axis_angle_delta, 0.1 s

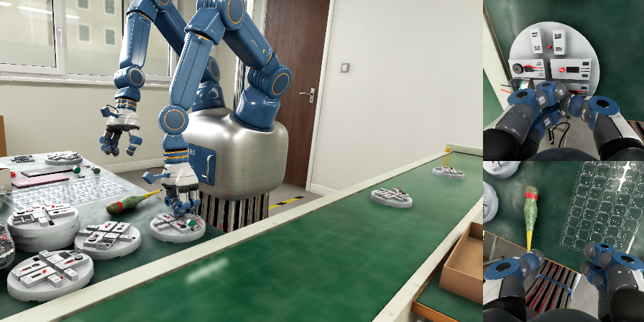R 463 -15 132, 27 27 -93, 31 -93 -18, 50, tips 0 -37 116, 15 36 117, -15 36 117. L 461 287 39, 0 20 -98, 0 -98 -20, 0, tips 0 7 107, 16 -6 110, -15 -6 111. Camera 929 907 360, -71 -66 -24, -69 72 8

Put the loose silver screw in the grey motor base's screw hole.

right position: 0.0 0.0 0.0; gripper: 5.1; thumb: 0.0 0.0 0.0; index: 0.0 0.0 0.0; middle: 0.0 0.0 0.0
left position: 0.0 0.2 -0.1; rotation: 0.06 0.99 0.14 0.1; thumb: 0.0 -0.2 -0.1; index: -0.1 0.2 -0.1; middle: 0.0 0.1 -0.1
